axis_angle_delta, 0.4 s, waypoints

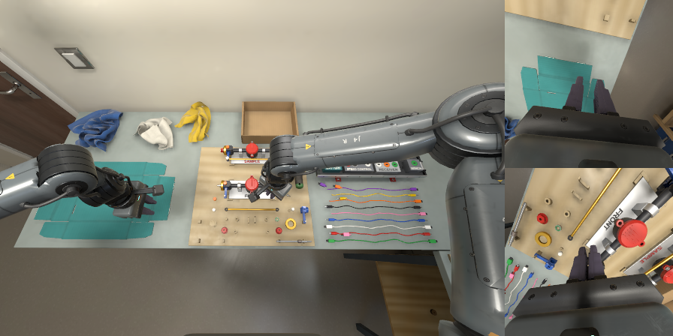R 410 -70 115, -3 2 -100, 66 75 0, 8. L 348 331 172, 0 0 -100, -100 1 0, 23. Base. Head 0 66. Camera 220 0 771, 41 0 -91, 0 -100 0

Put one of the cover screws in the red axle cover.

right position: 0.0 5.9 0.2; rotation: -0.37 -0.61 0.70 28.8; gripper: 0.0
left position: 0.0 0.0 0.0; rotation: -0.95 -0.30 -0.05 0.1
base: 0.0 0.0 0.0
